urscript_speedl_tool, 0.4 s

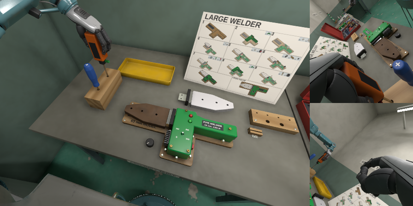R 448 289 81, -53 58 62, -38 -81 44, 0, tips 33 78 94, 29 110 121, 5 40 64. L -213 299 474, 3 100 1, -97 2 24, 35, tips 13 -20 123, 23 -70 125, 6 -71 126. Base. Head 16 53. Camera 1264, 0 80 60, 100 0 0

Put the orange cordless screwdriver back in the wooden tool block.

speedl(in_tool([0.000, 0.000, 0.000, 0.00, 0.00, 0.00]), a=5) # right
rq_move(255) # right
set_thumb([0.000, 0.000, 0.000]) # right
set_index([0.000, 0.000, 0.000]) # right
set_middle([0.000, 0.000, 0.000]) # right
speedl(in_tool([0.002, 0.002, 0.092, 0.00, 0.00, 0.00]), a=5) # left
rq_move(202) # left
set_thumb([-0.003, -0.001, 0.000]) # left
set_index([0.000, 0.000, 0.000]) # left
set_middle([0.000, 0.000, 0.000]) # left
set_base([0.000, 0.000, 0.000])
set_head([0.00, 0.00])
